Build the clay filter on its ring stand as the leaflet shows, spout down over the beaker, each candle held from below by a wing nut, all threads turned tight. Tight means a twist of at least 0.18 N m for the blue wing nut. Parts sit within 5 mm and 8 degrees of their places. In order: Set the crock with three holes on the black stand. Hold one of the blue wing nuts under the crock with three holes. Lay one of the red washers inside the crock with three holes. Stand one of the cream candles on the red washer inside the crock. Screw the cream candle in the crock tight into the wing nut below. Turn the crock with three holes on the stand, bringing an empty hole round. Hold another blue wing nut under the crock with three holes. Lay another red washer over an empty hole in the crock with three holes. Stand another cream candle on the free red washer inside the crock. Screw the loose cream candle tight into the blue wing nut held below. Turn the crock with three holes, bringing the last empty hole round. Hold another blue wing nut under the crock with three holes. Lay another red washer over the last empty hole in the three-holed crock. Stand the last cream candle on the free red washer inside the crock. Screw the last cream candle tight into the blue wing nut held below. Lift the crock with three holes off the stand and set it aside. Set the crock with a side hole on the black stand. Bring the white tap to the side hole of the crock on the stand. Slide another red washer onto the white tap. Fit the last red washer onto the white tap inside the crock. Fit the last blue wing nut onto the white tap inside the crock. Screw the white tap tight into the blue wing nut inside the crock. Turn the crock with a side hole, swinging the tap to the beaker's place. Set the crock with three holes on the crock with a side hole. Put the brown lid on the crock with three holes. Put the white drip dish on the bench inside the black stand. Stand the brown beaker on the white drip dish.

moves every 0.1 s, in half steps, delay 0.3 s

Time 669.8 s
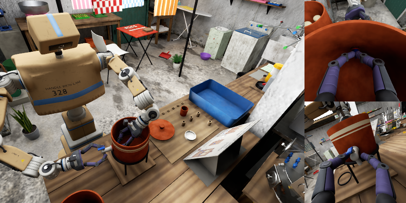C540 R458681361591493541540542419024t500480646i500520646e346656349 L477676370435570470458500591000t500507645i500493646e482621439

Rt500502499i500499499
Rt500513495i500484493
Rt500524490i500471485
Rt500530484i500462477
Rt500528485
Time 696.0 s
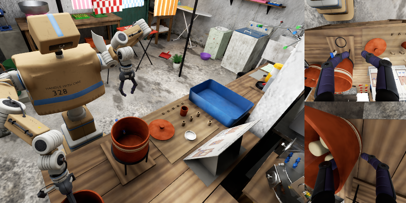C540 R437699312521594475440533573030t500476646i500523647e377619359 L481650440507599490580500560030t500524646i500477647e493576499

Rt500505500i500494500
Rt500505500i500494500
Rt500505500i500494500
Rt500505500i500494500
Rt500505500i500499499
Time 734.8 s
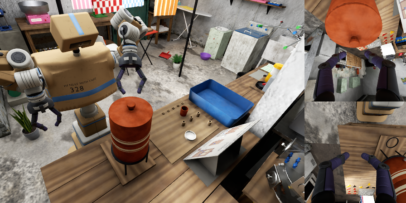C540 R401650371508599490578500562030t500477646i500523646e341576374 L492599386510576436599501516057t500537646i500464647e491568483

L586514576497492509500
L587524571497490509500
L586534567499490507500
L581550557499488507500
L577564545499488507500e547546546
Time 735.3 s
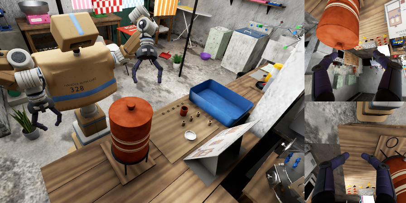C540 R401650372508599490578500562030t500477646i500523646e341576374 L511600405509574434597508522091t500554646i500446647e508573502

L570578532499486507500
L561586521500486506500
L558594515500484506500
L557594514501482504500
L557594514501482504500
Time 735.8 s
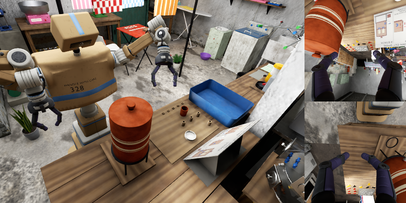C540 R401650372508599490578500562030t500477646i500523646e341576374 L534619417512574434593515533092t500554646i500446647e521586514

L554590514501482501500
L557594514503480503500e518540504
L557594514504480501500e514534500
L555590512506480500500
L555592512506480500500
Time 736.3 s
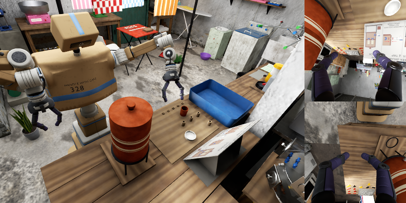C540 R401650372508599490578500562030t500477646i500523646e341575374 L548642420519575437587517546092t500554646i500446647e528599517

L555590512507480499500
L555592512507480499500
L555594512508480497500
L555592512510482496500
L557592511510482496500e505530458
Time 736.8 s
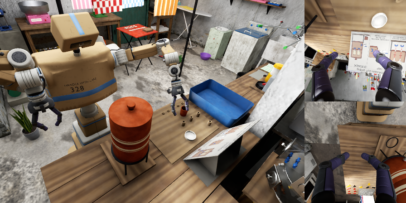C540 R401650372508599490578500562030t500477646i500523646e341576374 L564668423528579446577515562092t500554646i500446647e532609514

L557592511510482496500
L554592511511482494500
L550592509511484494500
L538584507508486494500
L524568504507490496500
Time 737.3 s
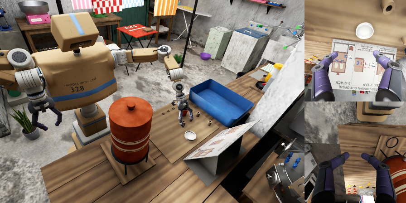C540 R401650372508599490578500562030t500477646i500523646e341576374 L579693427538583459566507575092t500554646i500446647e533618503

L511538503
hold
hold
hold
hold
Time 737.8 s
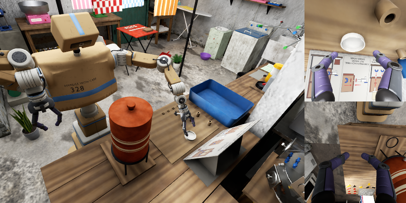C540 R401650372508599490578500562030t500477646i500523646e341576374 L587711428543584468559500580092t500554646i500446647e533627495

hold
L497496497
L496496496
hold
hold
hold
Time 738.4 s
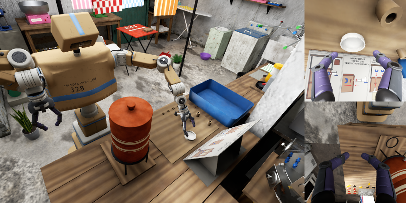C540 R401650372508599490578500562030t500477646i500523646e341576374 L587710427543584468560500580092t500554646i500446647e532627494

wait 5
L499514496501498499500
L500530492
L500534492499498499500
L500528494
L500520497
L501514499
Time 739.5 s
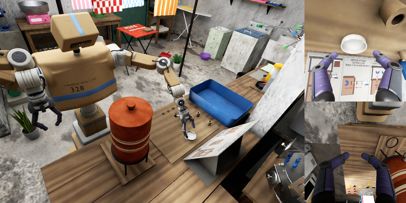C540 R401650372508599490578500562030t500477646i500523646e341576374 L587715426544584469559500581092t500554646i500446647e532630491

hold
L500500500
hold
Lt500492500i500505500
L496496501
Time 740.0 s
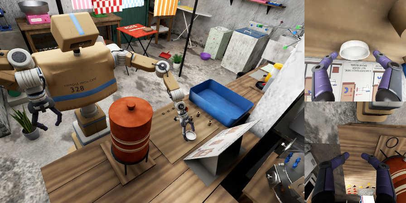C540 R401650372508599490578500562030t500477646i500523646e341576374 L588720425544584468558500581092t500554646i500446647e531633489

Li500505500
Lt500499500i500505500
Li500505500
Li500505500
Lt500498500i500505500
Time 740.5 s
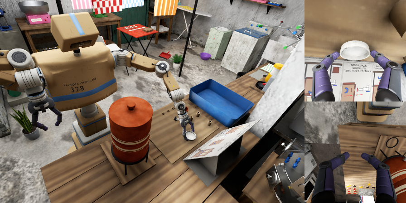C540 R401650372508599490578500562030t500477646i500523646e341576374 L588720425544584468558500581079t500547646i500451647e531633489

Lt500497500i500505500
Lt500496500i500501500
Lt500498500i500505500
Lt500494500i500512499
Lt500490500i500519498
Lt500489499
Lt500487499i500518498
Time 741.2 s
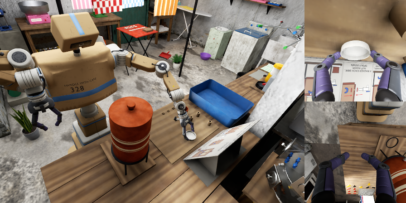C540 R401650372508599490578500562030t500477646i500523646e341576374 L588720425544584468558500581072t500546646i500457647e531633489

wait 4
L497496503
hold
hold
hold
L497488503
L497476503
L499464501
L494456500
L476450499500504500500
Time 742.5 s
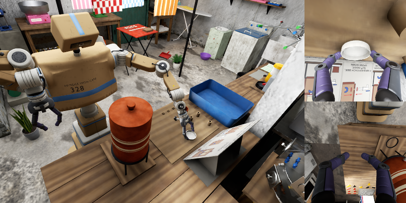C540 R401650372508599490578500562030t500477646i500523646e341576374 L588718426544584468558500581071t500546646i500458647e531632490

L453446499500510500500
L421464498500518500500
L394484497501524501500
L380498494501528501500
L377502494500530500500
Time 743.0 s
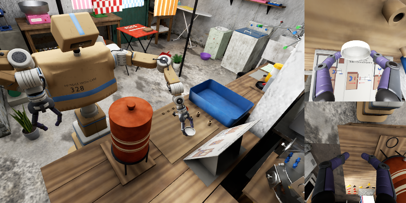C540 R401650372508599490578500562030t500477646i500523646e341576374 L579707425542583465564500577071t500546646i500458647e533625497

L377502494500532500500
L376502496501534501500e501496501
L377502494501534501500e500496492
L377504494500534503500e500498486
L377504494500534503500
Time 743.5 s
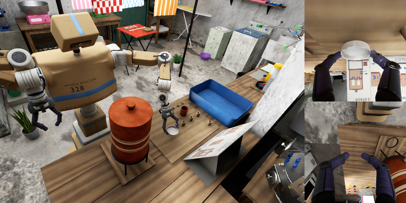C540 R401650372507599490578500562030t500477646i500523646e341576374 L545708423531584455584499555071t500546646i500458647e534623503

L376504496499536501500
L377504494500536500500
L377502494500534500500
L377502494501534501500e490504442
L377502494500532503500e481502437
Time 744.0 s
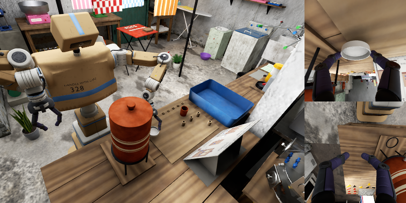C540 R401650372508599490578500562030t500477646i500523646e341576374 L516709421517583448595499530071t500546646i500458647e533624498

L381502493499530501500e475502428
L383502491500530500500
L387504481500528500500
L398508467501526501500
L433508454500516503500
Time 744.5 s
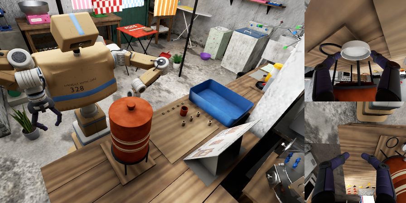C540 R401650372508599490578500562030t500477646i500523646e341576374 L484711419502584445600499502071t500546646i500458647e527625479

L467508451
L491504460
L498502473
L500500486
L499498499499502499500
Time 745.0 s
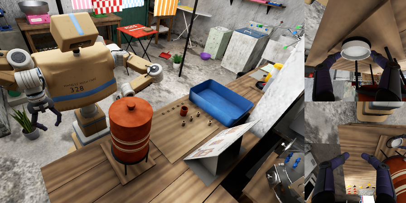C540 R401650371508599490578500562030t500477646i500523646e341576374 L469713407494584446599500490071t500546646i500458647e519628465

hold
hold
hold
hold
L501498501
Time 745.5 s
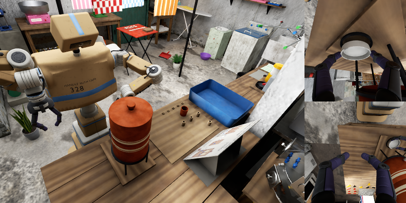C540 R401650372508599490578500562030t500477646i500523646e341576374 L469714406494584445599500489071t500546646i500458647e518629465

L503500503
hold
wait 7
L500506500e499502499
L500514500
L500510503
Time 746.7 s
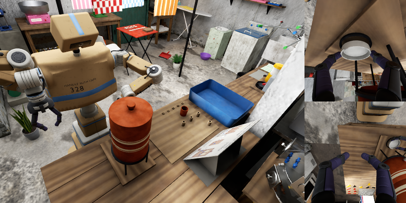C540 R401650372508599490578500562030t500477646i500523646e341576374 L469714406494584445599500489071t500546646i500458647e518629465

hold
L500502503
L499504501
L499506501
L500504503
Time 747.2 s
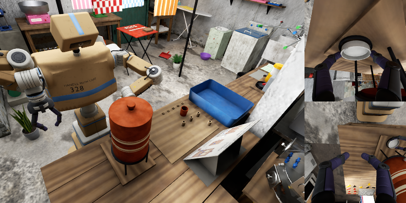C540 R401650371508599490578500562030t500477646i500523646e341575374 L470716406494584445599500489071t500546646i500458647e518631465

hold
hold
hold
L500498503500500500500
hold
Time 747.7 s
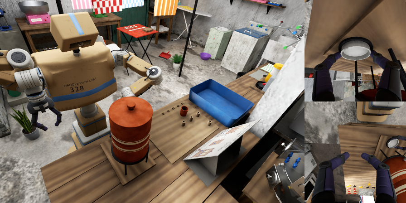C540 R401650371508599490578500562030t500477646i500523646e341575374 L469717406494583445599500489071t500546646i500458647e518632465

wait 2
Lt500492500i500511499
Lt500499500i500502500
Lt500502500i500498500
Lt500504500i500496500
Lt500506500i500492500
Lt500506500i500492500
Lt500502500i500495500
Lt500499500
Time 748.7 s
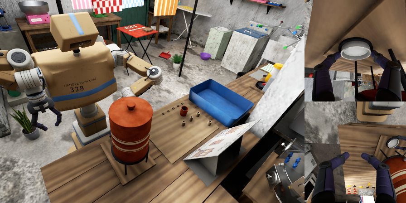C540 R401650372508599490578500562030t500477646i500523646e341575374 L469718406494583445599500489077t500549646i500455647e519632465

L500488506
L500466514
L502446524
L502440527
L502450524
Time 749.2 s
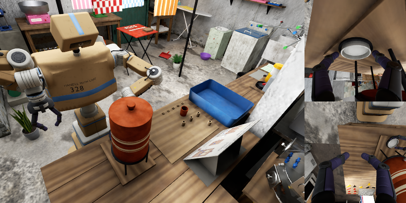C540 R401650371508599490578500562030t500477646i500523646e341575374 L470716407494583445599500489086t500552646i500449647e519629466

L500472514
L500490506
hold
hold
L514478522503500497500t500499500i500501500
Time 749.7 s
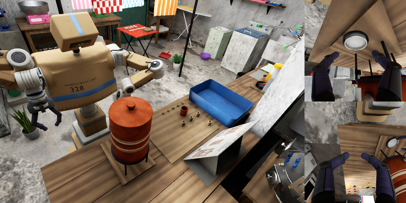C540 R401650372508599490578500562030t500477646i500523646e341575374 L470705411494583445599500489086t500551646i500449647e520621468

L536462543507498493500t500495500i500507500
L564466557513498490500i500505500e522450549
L584482560518498490500t500497500i500505500e530460569
L598490563523498491500t500493500i500510500
L602492561524498493500t500502500i500503500
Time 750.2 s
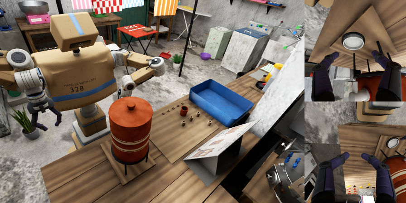C540 R401650372508599490578500562030t500477646i500523646e341575374 L475701417497585448599498490080t500549646i500452647e523614474

L602492561521500496500t500497500i500508500
L602494561520500500500t500502500i500495500
L601494560518500504500
L601494560517500505500e511502586
L601494560511500508500t500501500e504506579
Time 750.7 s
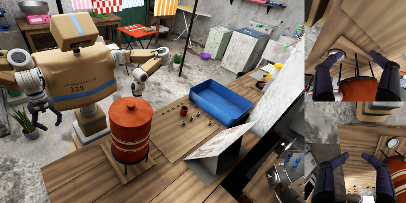C540 R401650372508599490578500562030t500477646i500523646e341576374 L501699433502593464599494489069t500545646i500460647e531611498

L601494560509500511500e502512575
L598494560503500511500e499520566
L601494563497500511500e495518562
L600496561493500510500e495524554
L600494561489500509500
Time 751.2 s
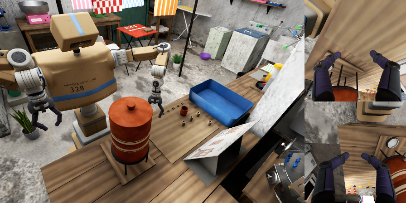C540 R401650372508599490578500562030t500477646i500523646e341575374 L527698448494596474599503489075t500546646i500455647e532614520

L600494561485498507500
L600496561482498504500
L600496561479498499500
L598494563477498495500
L595496563477498492500
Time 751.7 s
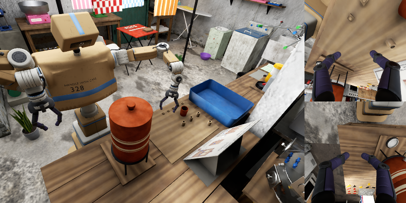C540 R401650372508599490578500562030t500477646i500523646e341575374 L556697466484591463599512488075t500546646i500455647e531620531

L594502558479496487500
L580516547481496487500
L558526538484496487500
L531520522
hold
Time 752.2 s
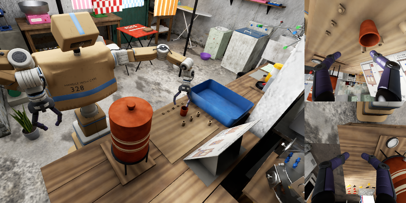C540 R401650372508599490578500562030t500477646i500523646e341576374 L579697479490583446599505489075t500546646i500455647e532624528

L499498499500500497500
hold
hold
hold
hold
